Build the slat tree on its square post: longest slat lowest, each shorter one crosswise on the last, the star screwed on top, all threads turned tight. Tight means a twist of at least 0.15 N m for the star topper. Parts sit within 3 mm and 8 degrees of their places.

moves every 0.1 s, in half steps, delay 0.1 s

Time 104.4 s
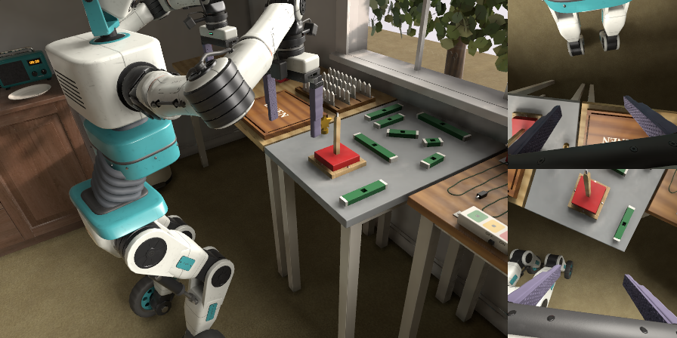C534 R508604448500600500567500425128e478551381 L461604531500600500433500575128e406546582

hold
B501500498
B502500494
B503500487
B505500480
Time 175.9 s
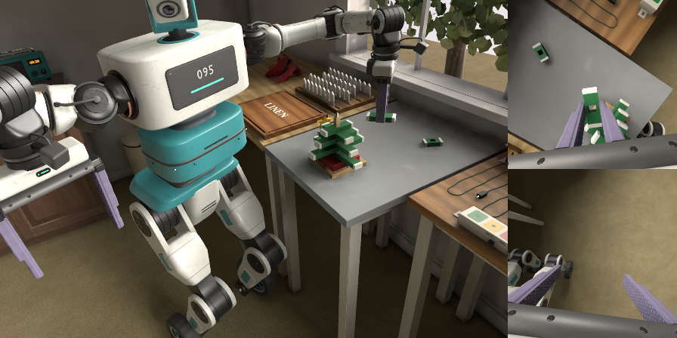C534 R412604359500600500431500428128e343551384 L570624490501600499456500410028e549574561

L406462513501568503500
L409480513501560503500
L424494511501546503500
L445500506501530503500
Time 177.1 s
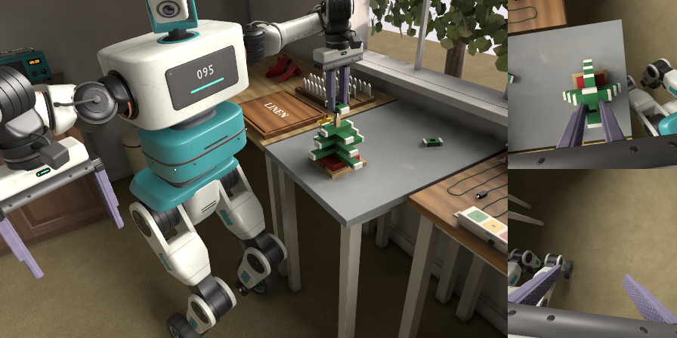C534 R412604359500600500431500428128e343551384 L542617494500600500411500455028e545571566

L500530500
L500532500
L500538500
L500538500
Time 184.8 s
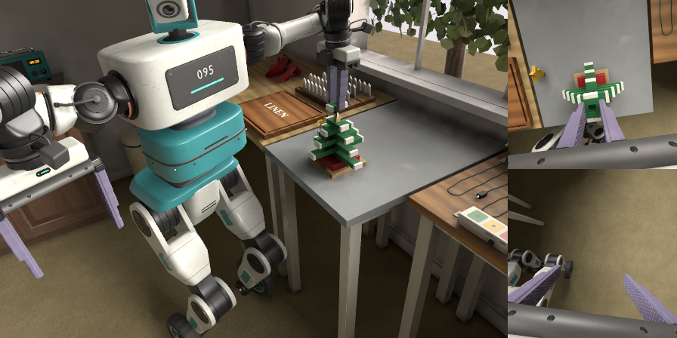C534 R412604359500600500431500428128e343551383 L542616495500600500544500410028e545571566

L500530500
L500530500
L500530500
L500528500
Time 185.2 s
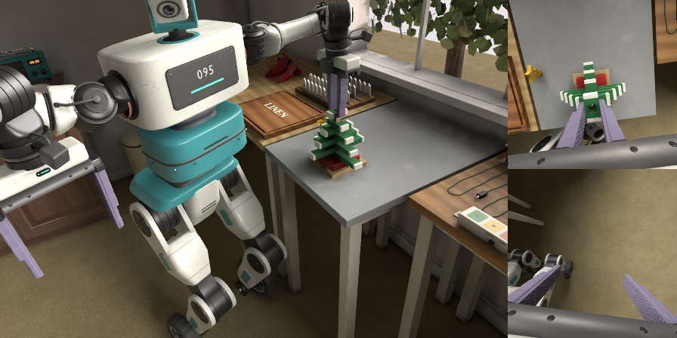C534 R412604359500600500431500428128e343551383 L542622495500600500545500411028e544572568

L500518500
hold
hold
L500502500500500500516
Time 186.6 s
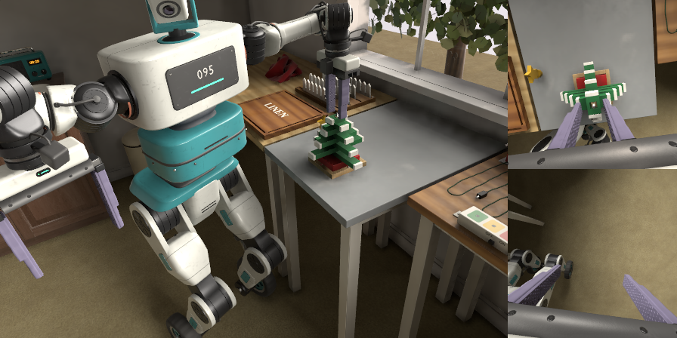C534 R412604359500600500431500428128e343551383 L542620496500600500545500410044e543571569

L495502599500508500500e396488589
L495532606500508500500e372496587
L496552601500508500500
L495560599502508501500
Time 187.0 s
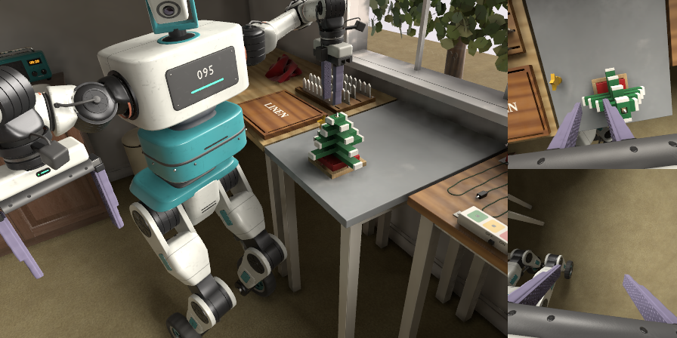C534 R412604359500600500431500428128e343552383 L541620516500600500541500409044e521569587

L495562599502508501500
L497562593501506498500
L497558578501504498500e414502512
L498550557501504498500
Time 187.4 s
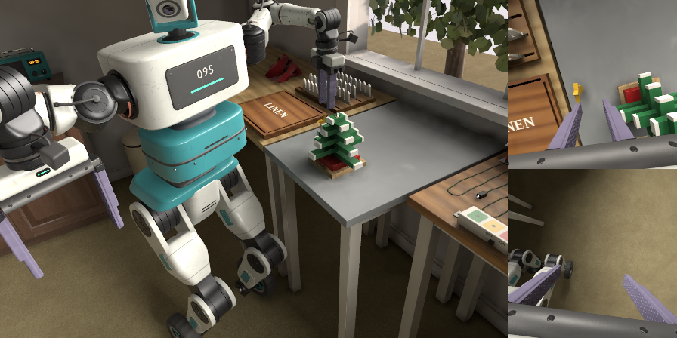C534 R412604359500600500431500428128e343551383 L540634537499600499536500407044e494566596

L500540536
L499526519
hold
hold
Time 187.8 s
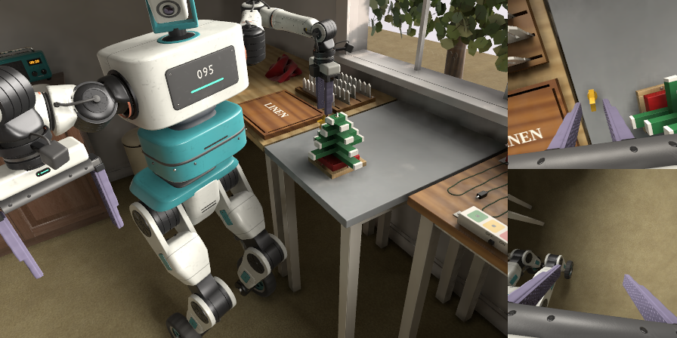C534 R412603359500600500431500428128e343551383 L540643546500600500534500406044e485567597

L500500500
L500500500
L500510500
L501528498500502500500
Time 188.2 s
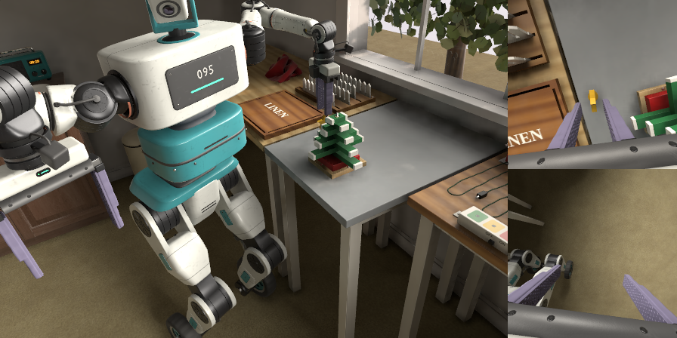C534 R412604359500600500431500428128e343551383 L540643546500600500534500406044e485567597

L501544498
L500554500e513510499
L500550500
L500538500
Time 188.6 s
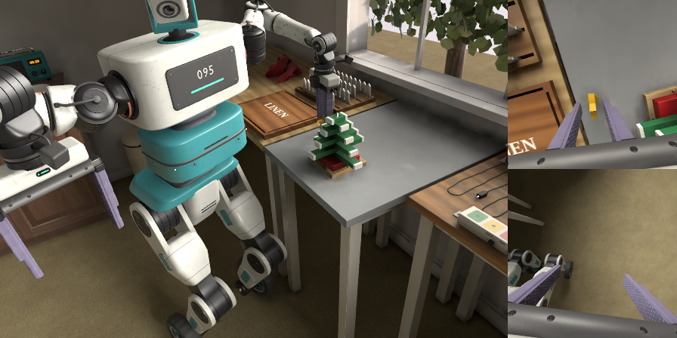C534 R412604359500600500431500428128e343552383 L540652546500600500533500406044e487567597

L500524500
L500510500
L500502500
hold
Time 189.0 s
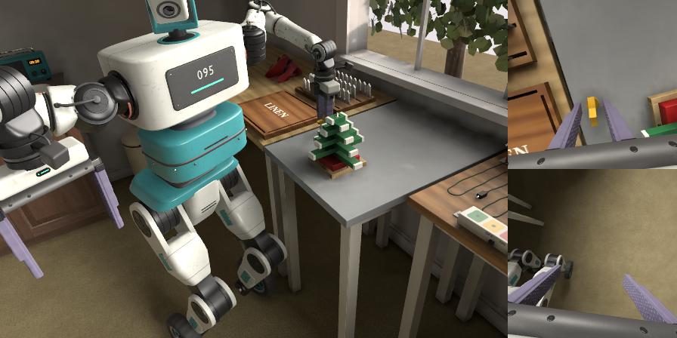C534 R412604359500600500431500428128e343552383 L540657546500600500533500406044e489568597

hold
L500500500500500500460
L500500500500500500460
L500500500500500500460
L500500500500500500461
hold
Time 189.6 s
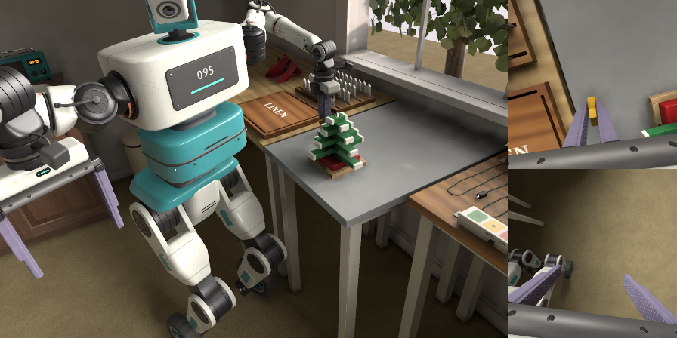C534 R412604359500600500431500428128e343552383 L540657546500600500533500406011e489568597

hold
L498488499
L499468497
L501444484500498500500
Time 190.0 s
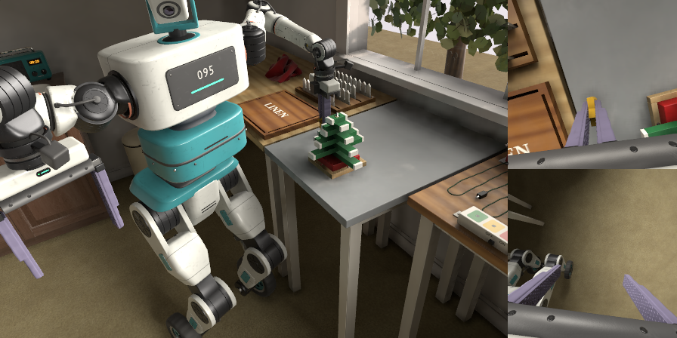C534 R412604359500600500431500428128e343552383 L540655546500600500533500406012e489568597

L502424462500496500500e518508498
L502414441500494500500
L504412423499492502500
L505412411501490503500
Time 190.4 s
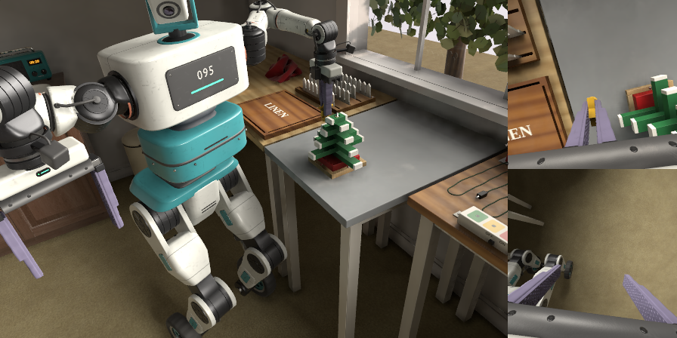C534 R412603359500600500431500428128e343552383 L540639536501600500537500407012e492568596

L504412409501488503500
L503412407499486502500
L504414406497486501500
L505430404500488500500
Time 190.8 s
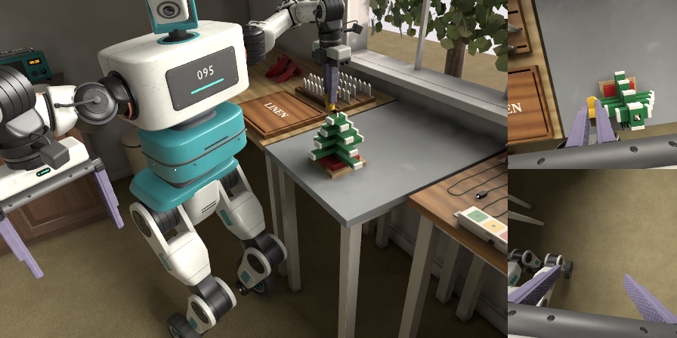C534 R412604359500600500431500428128e343552383 L541619517500600500545500411012e517569589

L503452403500488500500
L503476415499490502500
L502496436499494502500e552500439
L502504462
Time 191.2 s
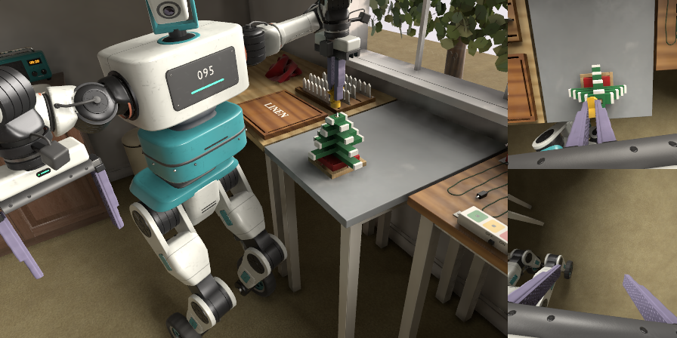C534 R412604359500600500431500428128e343552383 L542611499500600500551500414012e542570569

L501504484498498499500
hold
hold
hold
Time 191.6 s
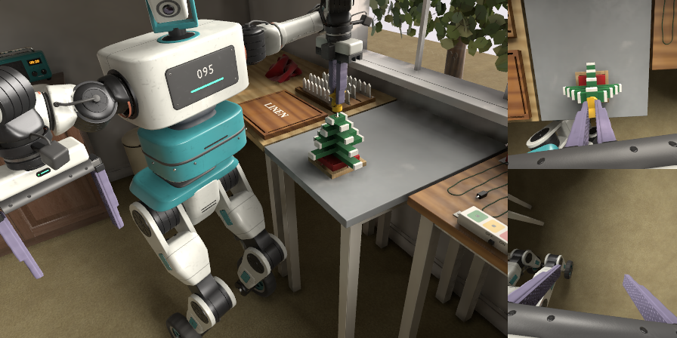C534 R412604359500600500431500428128e343551383 L542611495500600500553500415012e546570565

L500504500500514500500
L499510502500530500500
L497512501500554500500
L500510500500574500500
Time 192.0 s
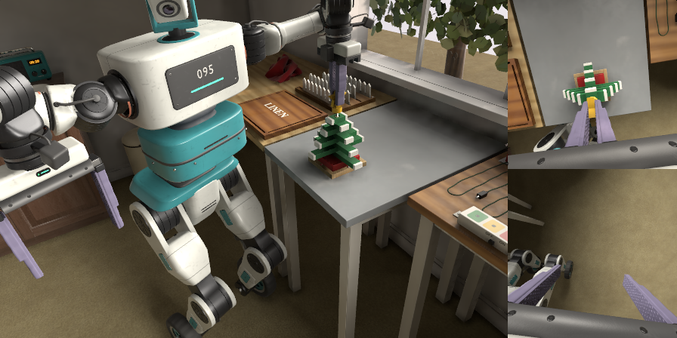C534 R412604359500600500431500428128e343551383 L542613495500600500539500408012e545570565

L500508500500588500500
L500506500500594500500
L500506500500594500500
L498506499500586500500
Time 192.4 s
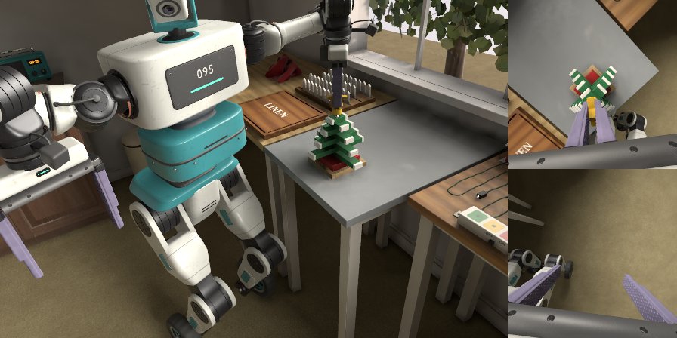C534 R412604359500600500431500428128e343551383 L542614495500600500473500404012e545570566

L499502502500554500500
hold
hold
hold
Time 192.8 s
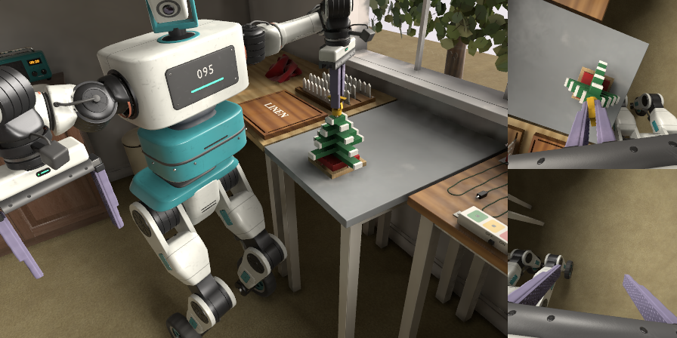C534 R412604359500600500431500428128e343551383 L542615495500600500444500417012e545571566

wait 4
L499504502
L499508502500508500500
L499508502502544501500
L499504502502584501500
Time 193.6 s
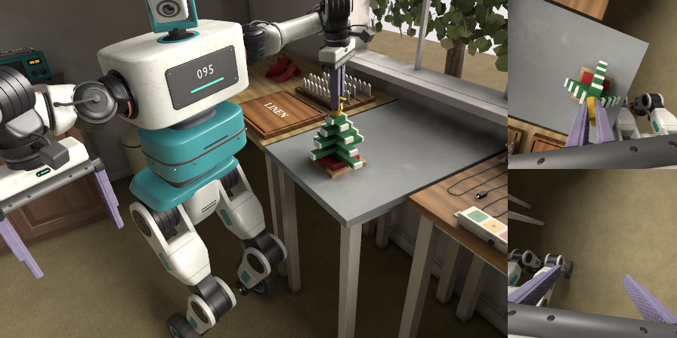C534 R412604359500600500431500428128e343551383 L542615495501600500442500418012e545571567

L499502502500604500500
L499502502500608500500
L499502502502606501500
L499502502502606501500
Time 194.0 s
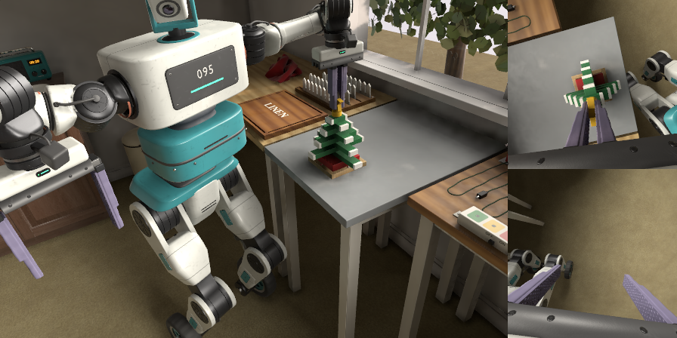C534 R412604359500600500431500428128e343551383 L542616495500600499406500465012e545571567

L499502502500606500500
L501502503500606500500
L502502501502606501500
Re499500502 L502502501502606501500e500494500
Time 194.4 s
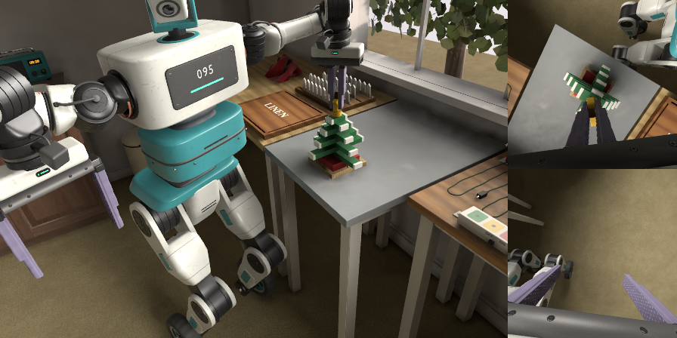C534 R412604359500600500431500428128e343551383 L542616495500600499414501552012e545571567

L499502502500606500500
L501502503500606500500
L500502500500606500500
L502502501500606500500
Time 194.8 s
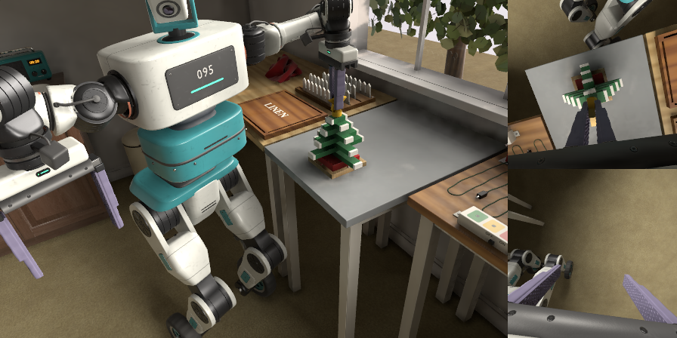C534 R412604359500600500431500428128e343551383 L542616495500600500477501597012e544571567

L500502500500606500500
L499502502500606500500
L500500500500606500500
L500500500500606500500
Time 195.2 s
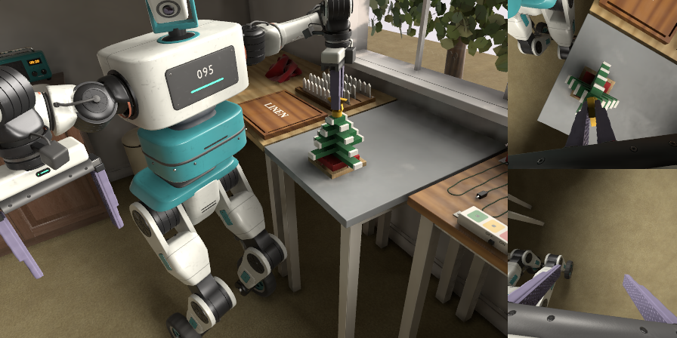C534 R412604359500600500431500428128e343551383 L542616495500600500554500584012e545571567

L500500500500606500500
L500500500500598500500
L500500500500562500500
hold
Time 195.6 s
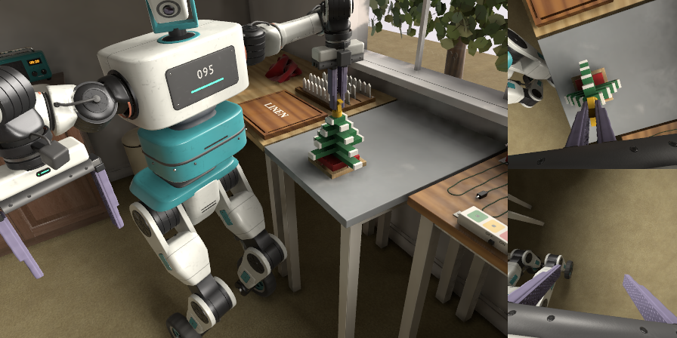C534 R412604359500600500431500428128e343551383 L542616495500600500597500522012e545571566

L499500502500504500500
hold
hold
L500500500500500500540
